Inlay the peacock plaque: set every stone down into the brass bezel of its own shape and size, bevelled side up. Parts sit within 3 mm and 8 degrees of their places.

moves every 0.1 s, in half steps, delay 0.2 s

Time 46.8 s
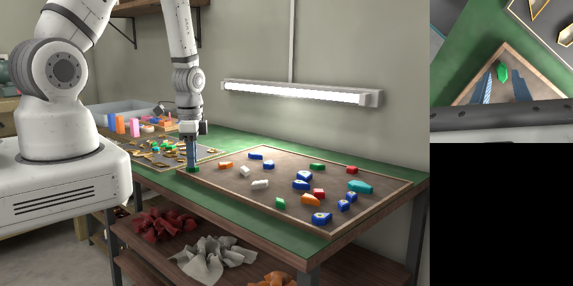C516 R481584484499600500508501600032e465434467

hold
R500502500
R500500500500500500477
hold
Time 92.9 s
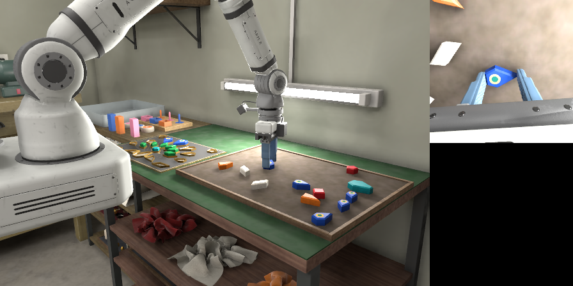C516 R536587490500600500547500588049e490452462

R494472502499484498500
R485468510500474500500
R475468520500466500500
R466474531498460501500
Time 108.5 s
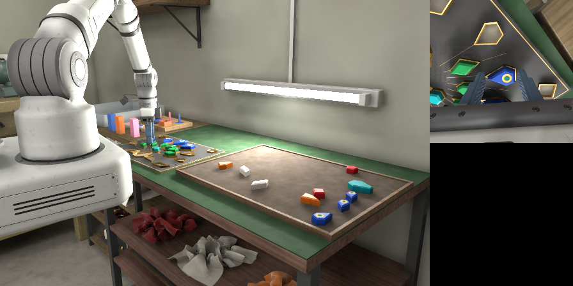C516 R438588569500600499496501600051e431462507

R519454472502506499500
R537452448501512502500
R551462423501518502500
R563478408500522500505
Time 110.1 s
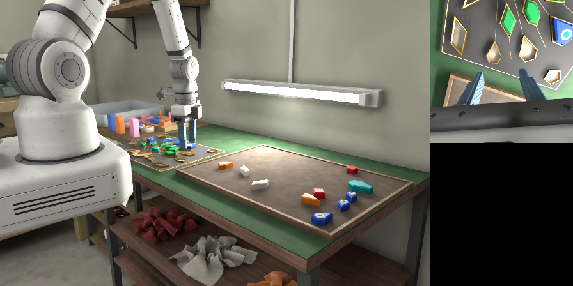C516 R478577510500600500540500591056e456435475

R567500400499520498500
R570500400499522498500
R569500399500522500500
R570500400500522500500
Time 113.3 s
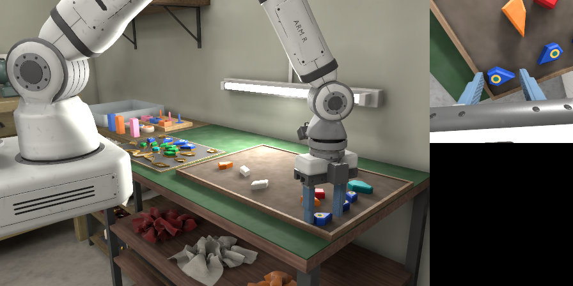C516 R548587407500600499595500532056e499449412

hold
R500500500
hold
hold
hold
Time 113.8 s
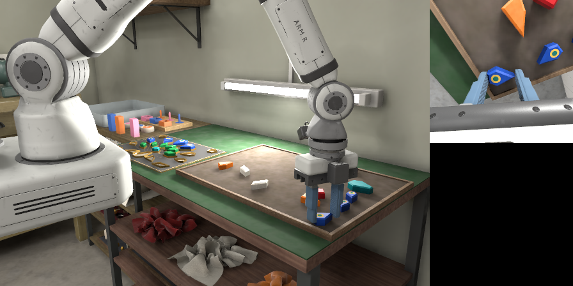C516 R548586407500600499595500532042e499449412

R500498500
R500490500
R498480501
R492470510500490500500
R486464522500480500500
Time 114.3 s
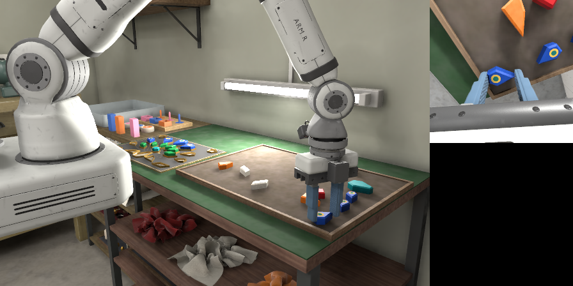C516 R548585407500600499595500532041e499449412

R475464542500468500500
R465472558500462500500
R460482569500458500500
R459490570500458500500
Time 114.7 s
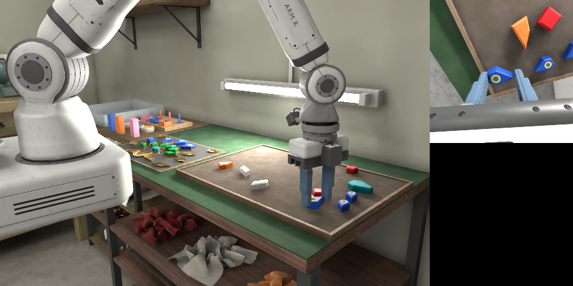C516 R545579413500600499588500547041e495443415

R456496570501458502500
R457498571501458502500
R457500571501458502500
R457500571500458500500
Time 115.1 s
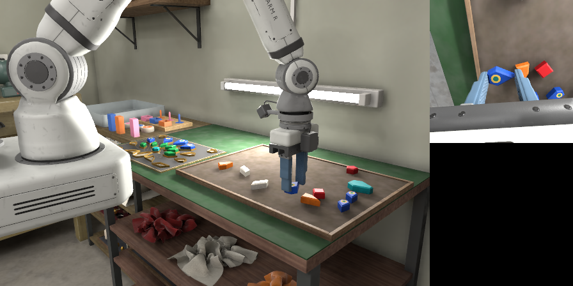C516 R536577427500600499571500570041e490438423

R457500571502458499500
R457498571502458499500
R457498571501458502500
R456498570501458502500
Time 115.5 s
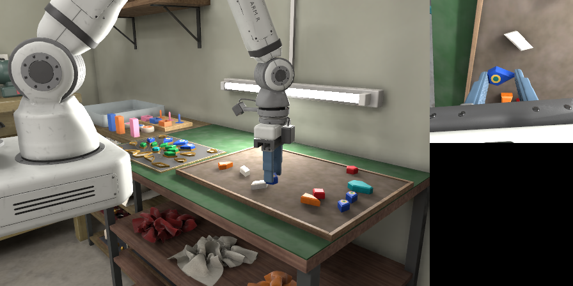C516 R528577441500600500548500588041e486436432

R454500571500458500500
R457500571500458500500
R457500571500458500500
R457500571501458502500
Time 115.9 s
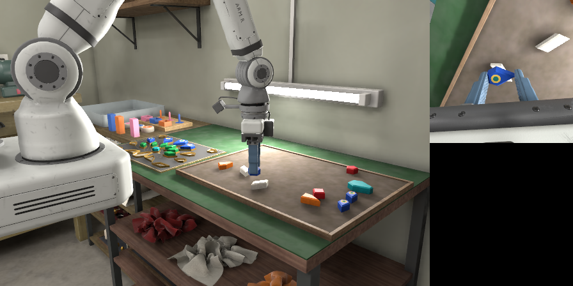C516 R519577455501600500520500598041e482434441

R456500570501458502500
R455500572501458502500
R457500571500458500500
R457498571500458500500
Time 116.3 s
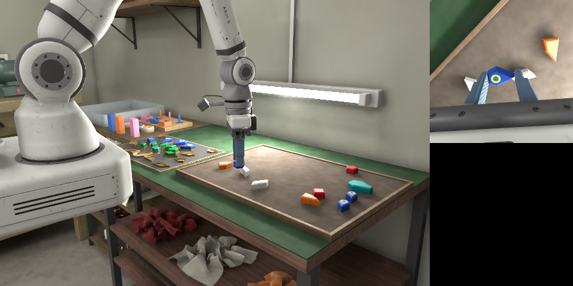C516 R511577469500600500491500600041e477434450

R456498570500458500500
R456500570501458502500
R456500570501458502500
R457500571501458502500
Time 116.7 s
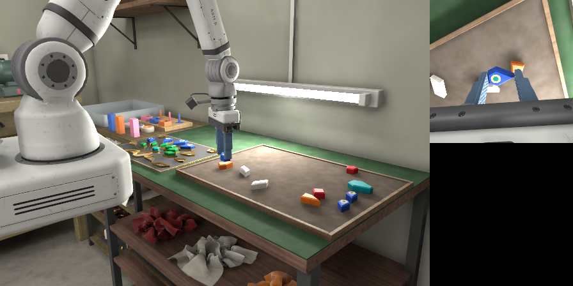C516 R502577483500600499462501592041e472434459

R455498572502458499500
R455500572502456499500
R456500570500456500500
R457500571500458500500
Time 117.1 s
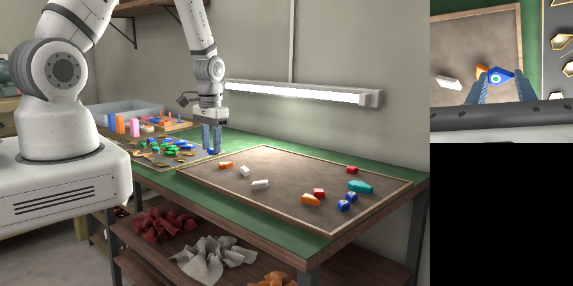C516 R493577497500600500437500577041e466435467

R457500571501458502500
R457500571501458502500
R456504570500458500500
R457508568500458500500
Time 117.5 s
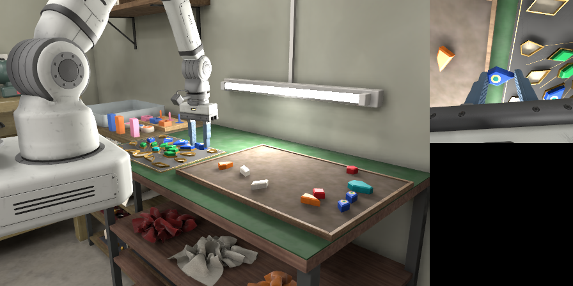C516 R485577512500600500417500555041e460437474

R462512561500458500500
R470516548501460502500
R482518530501466502500
R490518514500476500500
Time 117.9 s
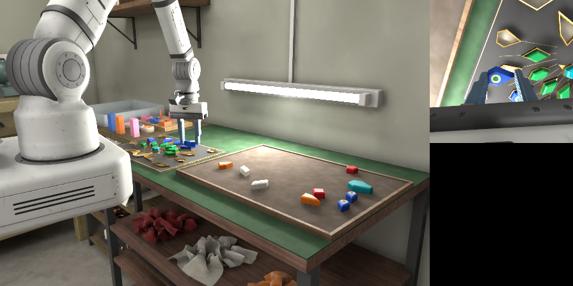C516 R477579524500600499404500529041e455440482

R498512504500488500500
R498504501502496499500
hold
hold
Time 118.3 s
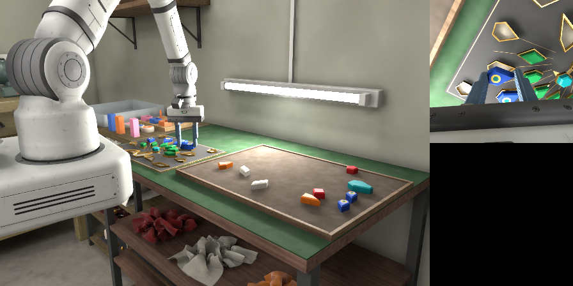C516 R475582528500600500401500514041e454443486

hold
R502508499
R502518499500498500500
R500524500
R500520500
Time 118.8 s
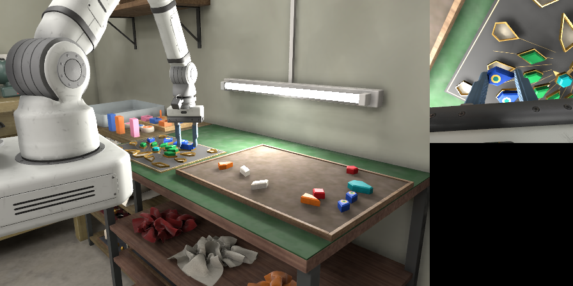C516 R475582527500600500401500514041e454443486

R500516500
R500514500
R500510500
hold
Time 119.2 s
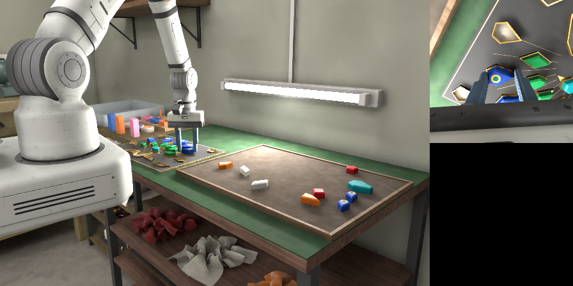C516 R475587527500600500401500514041e455446488

hold
R500502500500500500510
hold
hold
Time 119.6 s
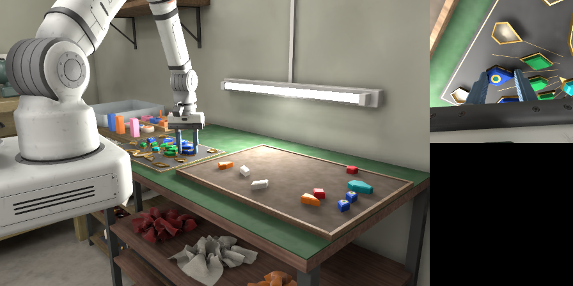C516 R475588527500600500401500514041e455447489

hold
R500492500
R500480500
R509464492500502500500
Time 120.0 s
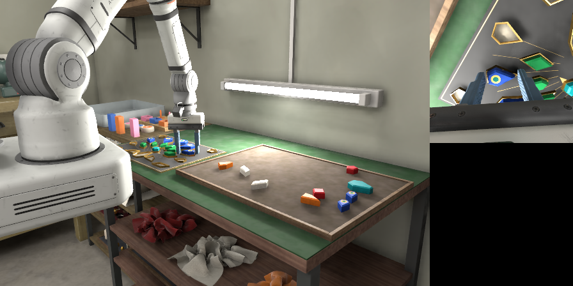C516 R475588527500600500401500514051e455447489

R522452475500506500500
R546454454500510500500
R565464433498514501500
R581478420498516501485
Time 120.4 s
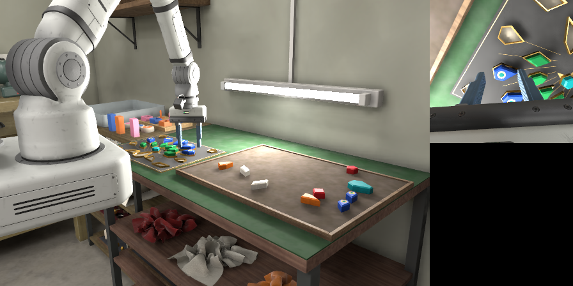C516 R478581524500600500401500516051e455443485

R586490413500516500500
R586498413499516498500
R585500412499516498500
R586500413499518498500
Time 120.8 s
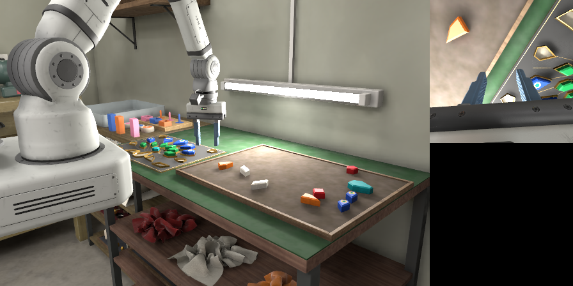C516 R494577509499600500404499527043e463438474

R586500413500518500500
R586500413500516500500
R586500413500516500500
R585500412499516498500
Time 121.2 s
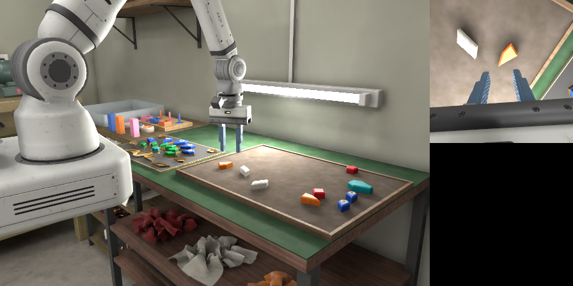C516 R510577492499600500407499538036e473438464

R585498412499518498500
R586500413499516498500
R586500413499516498500
R584500415498516501500
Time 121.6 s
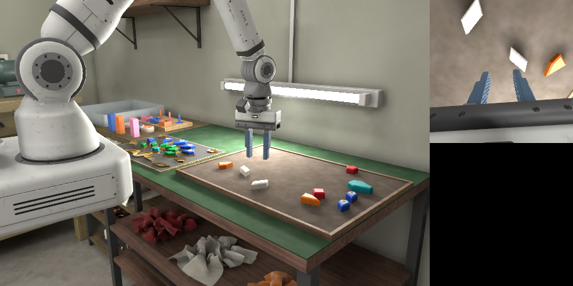C516 R527577474500600501412499548036e482439453

R583498413500518500500
R583500413499518498500
R585500412499516498500
R584500415499516498500
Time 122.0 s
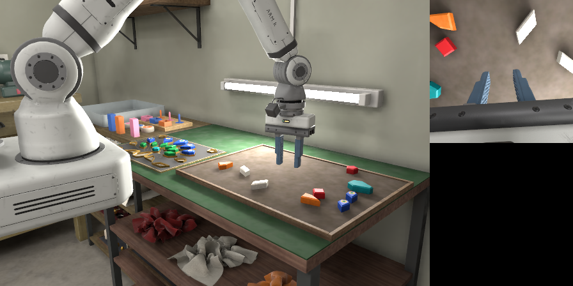C516 R544577457499600501419499558036e491443442

R586500413500516500500
R578504419500518500500
R569508430500518500500
R551512447499514498500
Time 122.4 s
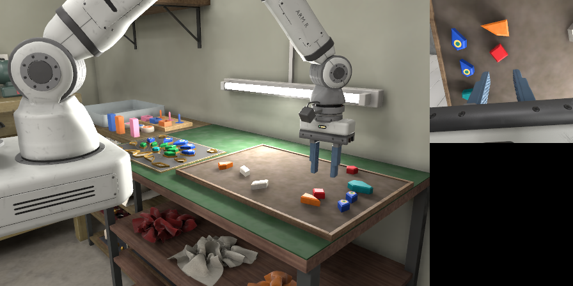C516 R561577440499600501426499567036e499449432

R532516468499510498500
R514516485499506498500
hold
R501502497500502500500
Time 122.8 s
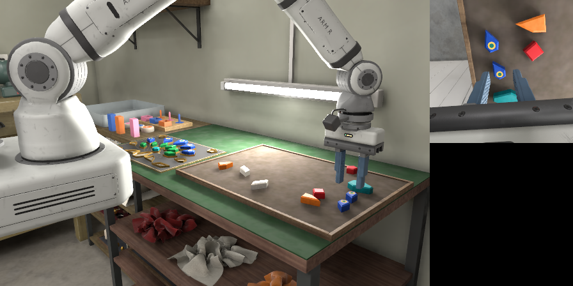C516 R571580431500600501432499574036e504456426

hold
R500500500
hold
hold
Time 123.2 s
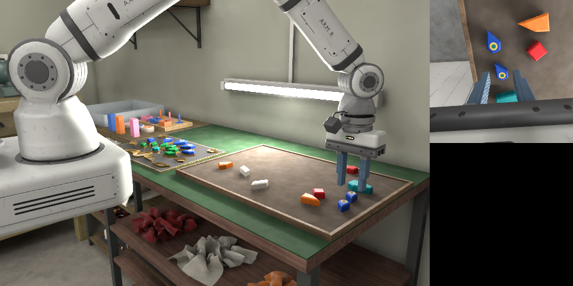C516 R571581430500600500433499574036e505457426

R500514500
R501528502
R501534502
R501524502
R497512499
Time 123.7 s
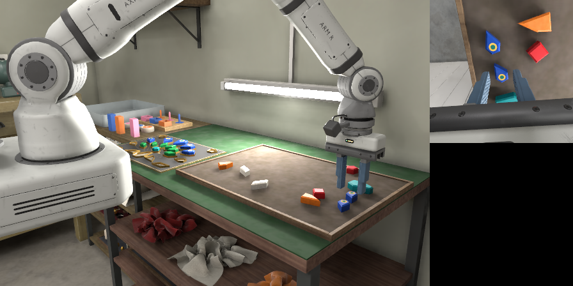C516 R571583430500600500433499574036e506458426

R500504500
R500500500
R500500500500500500475
hold
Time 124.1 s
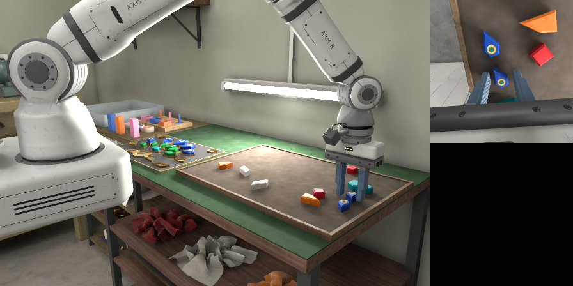C516 R571587430500600500433499574036e507460426

hold
hold
hold
hold
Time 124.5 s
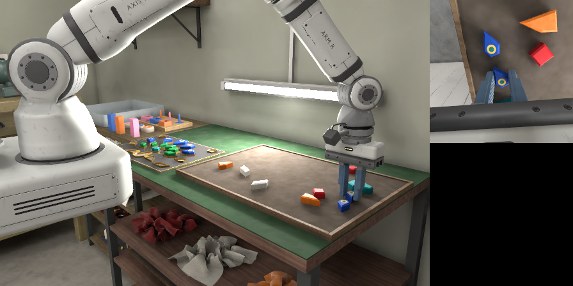C516 R571587430500600500433499574022e507461426

R500496500
R500486500
R497472502
R480460516499496498500
R459458536500492500500
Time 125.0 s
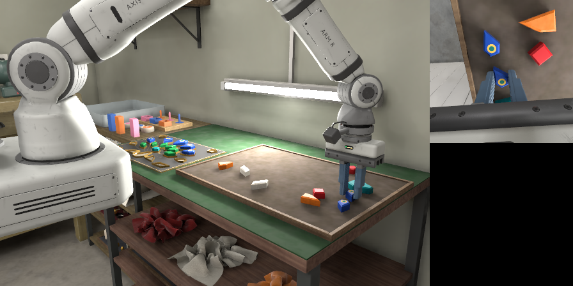C516 R571585430500600500433499574021e507460426

R436466559500490500500
R420478575500488500500
R411490582498486501500
R407496584499486503500
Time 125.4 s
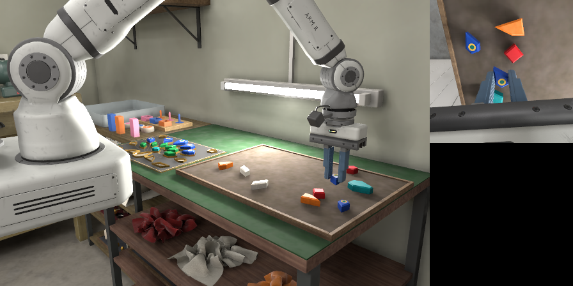C516 R562578439500600500429500571021e501452429

R409500583501486502500
R409500583501486502500
R409498583500486500500
R407500584500486500500
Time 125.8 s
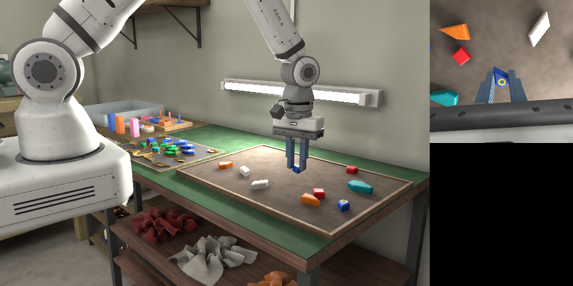C516 R544577455500600500423500563021e493444439

R407500584501486502500
R409500583501486502500
R409500583501486502500
R409500583500486500500
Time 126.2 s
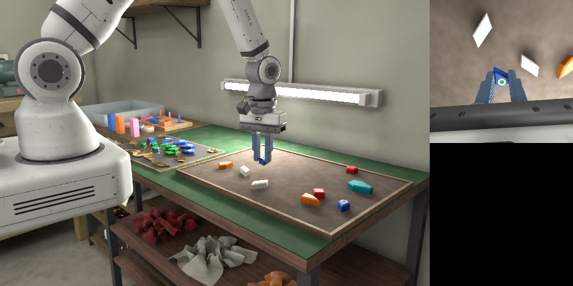C516 R525577472500600499417500556021e484439450

R409498583500486500500
R409500583501486502500
R407500584501486502500
R407500584501488502500
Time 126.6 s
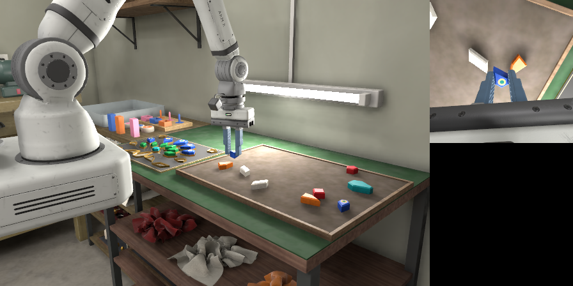C516 R507577488500600499412501547021e474436460

R407498584503488501500
R409498583503486501500
R409500583500486500500
R407500584500486500500
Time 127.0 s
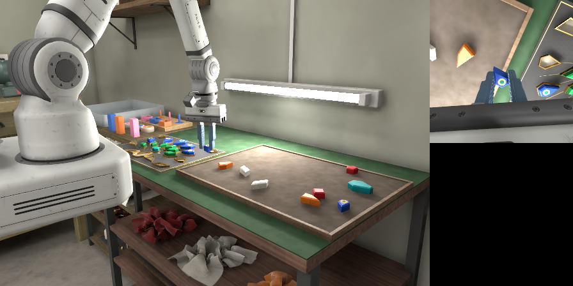C516 R489577505500600500408500539021e464436471

R407500584501486502500
R408498581501486502500
R409500583501486502500
R409500583501486502500
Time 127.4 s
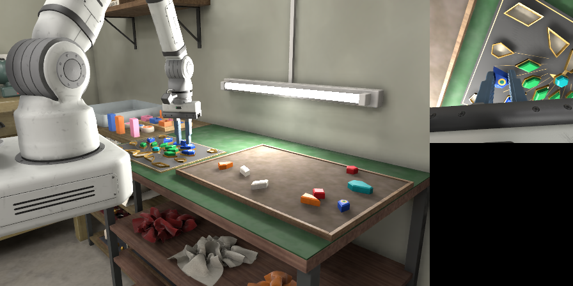C516 R471577521500600500405500530021e452437480

R408500581501486502500
R408498581500486500500
R409498583500486500500
R409500583500486500500
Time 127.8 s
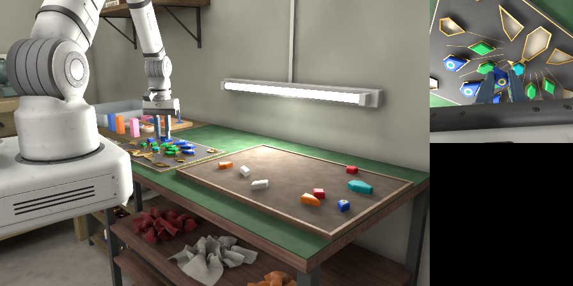C516 R452577537500600500402500521021e441440488

R409502583501488502500
R409504580501488502500
R420510570501486502500
R435516557501486502500
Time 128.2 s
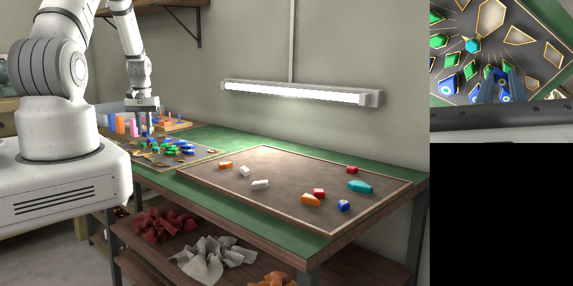C516 R434577554500600499401500512021e429446495

R457522537501488502500
R476522522500492500500
R491514508
hold
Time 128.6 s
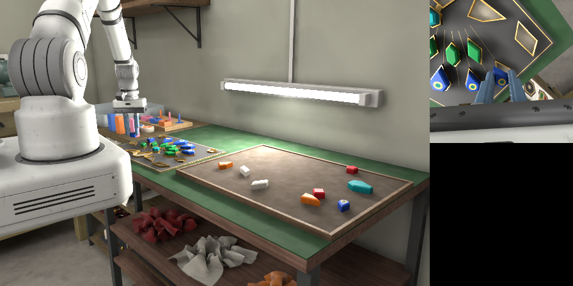C516 R423581564500600499400500503021e422453502

R502500499
hold
hold
hold
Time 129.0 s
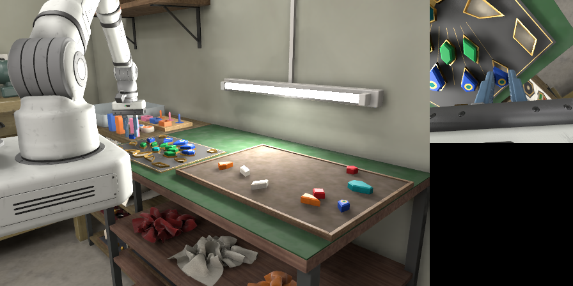C516 R422582565500600499400500502021e421455503

R500508500500498500500
R500518500501496502500
R500524500
R500520500
R500518500
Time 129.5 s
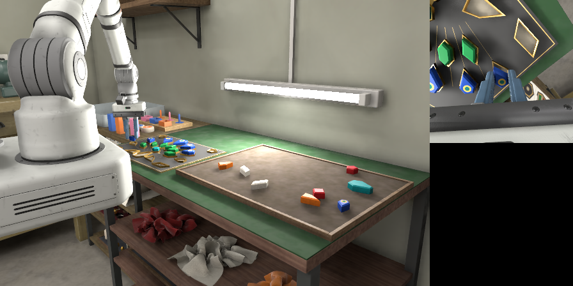C516 R422584565499600500400499500021e421456504

R500514500
R500510500
hold
hold
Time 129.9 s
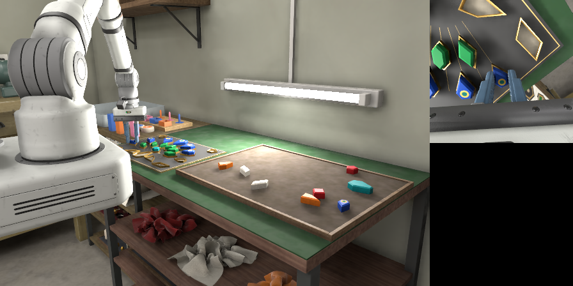C516 R422588565499600500400499500021e422458505

R499502498500500500510
hold
hold
hold
